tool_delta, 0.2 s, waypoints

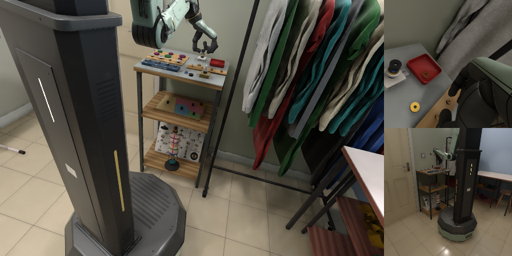R 100 309 1057, -1 100 0, 100 1 10, 16, tips 23 32 129, 23 81 131, 8 52 89, -13 48 79. Base. Camera 1209, 8 60 80, 99 -13 0

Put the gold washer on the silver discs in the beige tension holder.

R525498507501500517499t500500499i500500500m500500500r500500499 B500500500
